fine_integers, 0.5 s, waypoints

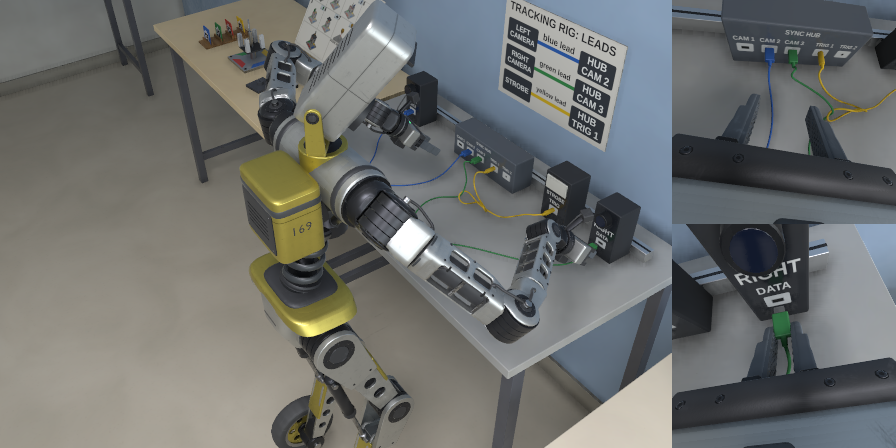R 592 -268 45, 78 0 -63, 1 -100 1, 17. L 488 222 129, 72 -16 -67, -21 -98 0, 54. Base. Camera -531 -1094 1226, 37 68 -64, 86 -51 -6
59221,-26812,4519,28299,149,13585,1687,48788,22192,12889,27811,-2957,12310,5378,0,0,0

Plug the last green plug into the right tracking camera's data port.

60402,-26744,4479,28299,147,13592,5,48760,22185,12965,27815,-2956,12306,5378,0,0,0
